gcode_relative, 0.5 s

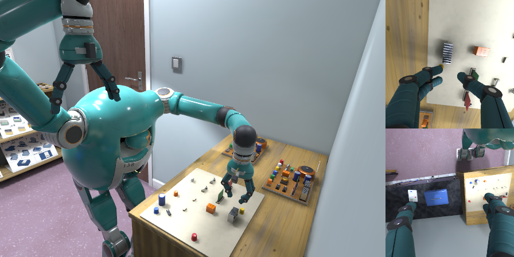R 330 -291 448, 0 0 -100, 0 100 0, 126, tips 0 -75 146, 12 74 147, -12 74 147. L 588 70 81, 1 1 -100, -99 -16 -1, 27, tips 0 23 146, 12 -21 147, -12 -21 147. Base. Camera 850 -575 624, -54 74 -40, 79 61 5

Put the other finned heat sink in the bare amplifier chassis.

T2 G91 G1 X9.9 Y-29.9 Z-10.1 A0.1 B0.4 C-4.3 S27.9
